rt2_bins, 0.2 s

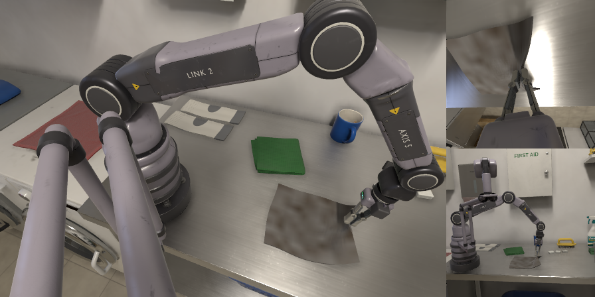R 403 -314 65, -11 10 -99, 72 -68 -15, 3. Camera 14 -426 569, 30 64 -71, 91 -42 0

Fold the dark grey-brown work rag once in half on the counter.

0 119 135 135 128 127 129 242
